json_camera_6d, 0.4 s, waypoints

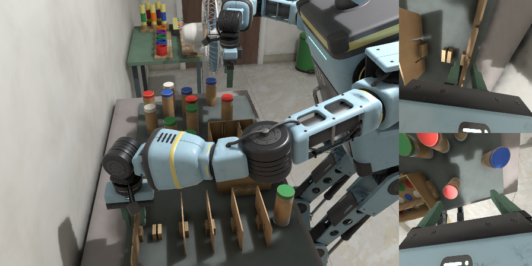R 108 -210 1266, 2 81 58, -1 -58 81, 110. L -162 223 861, 2 82 58, -100 7 -6, 26. Base. Camera 752, -3 -81 -58
{"right": {"position": [0.108, -0.210, 1.266], "rotation": [-1.000, 0.020, 0.007, -0.006, -0.580, 0.815], "gripper": 0.110}, "left": {"position": [-0.162, 0.223, 0.861], "rotation": [0.091, 0.574, -0.814, -0.996, 0.072, -0.060], "gripper": 0.026}, "base": [0.000, 0.000, 0.000]}

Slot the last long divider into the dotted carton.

{"right": {"position": [0.108, -0.210, 1.266], "rotation": [-1.000, 0.020, 0.006, -0.006, -0.580, 0.815], "gripper": 0.110}, "left": {"position": [-0.162, 0.223, 0.861], "rotation": [0.091, 0.574, -0.814, -0.996, 0.072, -0.060], "gripper": 0.000}, "base": [0.000, 0.000, 0.000]}
